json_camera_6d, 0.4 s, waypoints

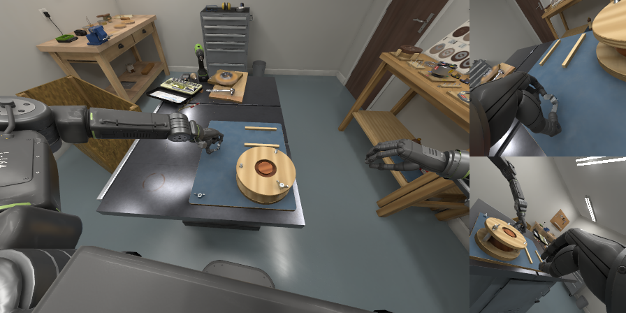R 367 17 418, -47 26 84, -66 -74 -14, 5, tips 13 31 104, 17 48 105, 3 49 105, -11 49 103, -23 51 92. L -74 -35 641, 17 64 75, -58 68 -45, 21, tips 14 -15 91, 14 -61 92, 5 -37 57, -8 -35 50, -18 -34 45. Base. Camera 517, 0 -63 -78
{"right": {"position": [0.367, 0.017, 0.418], "rotation": [-0.584, 0.625, -0.518, -0.661, -0.737, -0.144], "gripper": 0.005, "thumb": [0.013, 0.031, 0.104], "index": [0.017, 0.048, 0.105], "middle": [0.003, 0.049, 0.105], "ring": [-0.011, 0.049, 0.103], "little": [-0.023, 0.051, 0.092]}, "left": {"position": [-0.074, -0.035, 0.641], "rotation": [0.795, 0.360, -0.488, -0.581, 0.681, -0.445], "gripper": 0.021, "thumb": [0.014, -0.015, 0.091], "index": [0.014, -0.061, 0.092], "middle": [0.005, -0.037, 0.057], "ring": [-0.008, -0.035, 0.050], "little": [-0.018, -0.034, 0.045]}, "base": [0.000, 0.000, 0.000]}

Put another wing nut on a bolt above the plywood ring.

{"right": {"position": [0.367, 0.017, 0.418], "rotation": [-0.584, 0.624, -0.518, -0.660, -0.737, -0.144], "gripper": 0.005, "thumb": [0.013, 0.030, 0.104], "index": [0.017, 0.048, 0.105], "middle": [0.004, 0.049, 0.105], "ring": [-0.011, 0.049, 0.103], "little": [-0.023, 0.051, 0.092]}, "left": {"position": [-0.071, -0.046, 0.644], "rotation": [0.672, 0.655, -0.346, -0.740, 0.610, -0.284], "gripper": 0.018, "thumb": [0.013, -0.017, 0.090], "index": [0.014, -0.057, 0.091], "middle": [0.005, -0.037, 0.057], "ring": [-0.008, -0.035, 0.050], "little": [-0.018, -0.034, 0.045]}, "base": [0.000, 0.000, 0.000]}
